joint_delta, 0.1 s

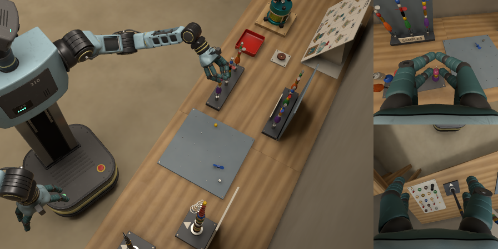R joints 129 33 -111 81 -59 97 134, 500 -172 1132, 0 0 -100, 0 100 0, 112, tips 19 -66 131, 19 66 131, -19 66 131, -19 -66 131. L joints -13 47 54 94 66 -69 66, 440 655 982, 80 12 -59, 16 -99 0, 0, tips 19 6 130, 19 -7 131, -19 -12 131, -19 14 131. Torso joints 664. Base. Camera 966 -86 2239, -32 34 -88, 66 75 5

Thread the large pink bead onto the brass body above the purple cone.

L495485494496498516487500t500498499i500503499m500506498r500494498 B500500500
